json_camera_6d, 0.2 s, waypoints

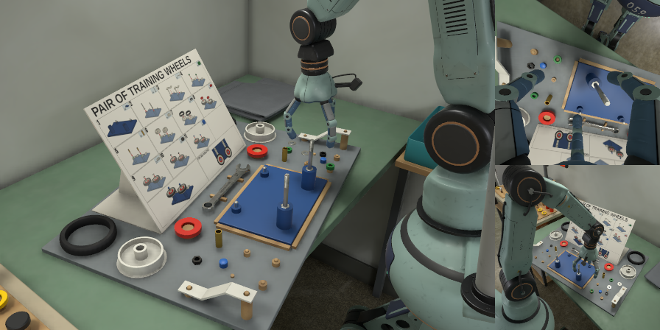R 165 -77 1056, 11 87 48, -61 44 -66, 103, tips 0 -63 147, 51 29 147, -49 28 146. Base. Camera 644, 0 -85 -53
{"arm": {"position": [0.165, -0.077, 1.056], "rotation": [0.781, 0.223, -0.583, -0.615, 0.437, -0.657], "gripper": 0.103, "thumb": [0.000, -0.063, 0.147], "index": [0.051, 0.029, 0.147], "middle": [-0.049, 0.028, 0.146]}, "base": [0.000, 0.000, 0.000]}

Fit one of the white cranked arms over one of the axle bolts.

{"arm": {"position": [0.172, -0.083, 1.076], "rotation": [0.788, 0.155, -0.596, -0.592, 0.460, -0.662], "gripper": 0.084, "thumb": [0.000, -0.056, 0.147], "index": [0.041, 0.023, 0.147], "middle": [-0.038, 0.022, 0.145]}, "base": [0.000, 0.000, 0.000]}
